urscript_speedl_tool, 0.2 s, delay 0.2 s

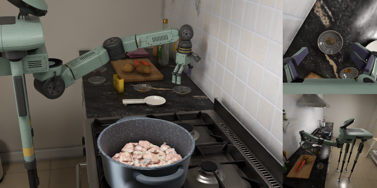R 226 615 1642, 0 100 0, -60 0 -80, 120. Base. Camera 693, 1 39 92, 100 -2 0

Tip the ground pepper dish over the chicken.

speedl(in_tool([-0.004, -0.001, 0.082, 0.00, 0.00, 0.00]), a=5)
rq_move(23)
set_base([0.000, 0.000, 0.00])
